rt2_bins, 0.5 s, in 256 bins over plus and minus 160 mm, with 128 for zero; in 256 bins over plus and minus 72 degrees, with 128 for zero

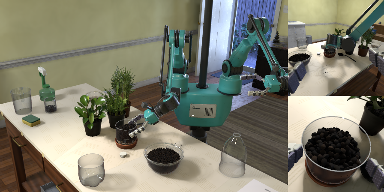R 631 -446 82, 13 -81 -57, -99 -15 0, 116. L 558 118 319, 6 -99 -9, -96 -8 28, 116. Camera 1992 -287 833, -92 -6 -38, -7 100 1

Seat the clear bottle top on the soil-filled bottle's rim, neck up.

0 128 160 191 130 131 129 0 159 120 115 148 141 153 127
